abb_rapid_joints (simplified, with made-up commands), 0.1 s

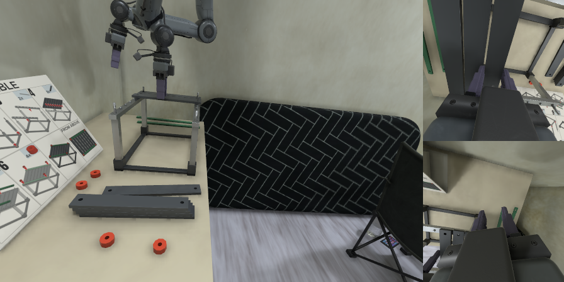R joints -17 4 2 114 14 -86 -14, 373 -312 302, 20 -10 -98, -1 -100 10, 36. L joints 48 -6 -108 79 -69 -39 -28, 216 -87 219, 0 1 -100, 39 92 1, 39. Torso joints 758. Base. Camera 393 688 381, -44 -80 -40, -89 44 12
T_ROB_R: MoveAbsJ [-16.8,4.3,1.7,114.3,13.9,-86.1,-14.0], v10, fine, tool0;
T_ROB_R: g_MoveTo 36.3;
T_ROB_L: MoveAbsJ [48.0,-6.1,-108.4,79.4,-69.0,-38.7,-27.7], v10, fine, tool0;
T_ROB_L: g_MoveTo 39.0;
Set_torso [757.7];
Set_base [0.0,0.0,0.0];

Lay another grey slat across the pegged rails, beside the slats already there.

T_ROB_L: MoveAbsJ [47.9,-6.1,-108.5,79.3,-68.9,-38.7,-27.8], v10, fine, tool0;
T_ROB_L: g_MoveTo 49.0;
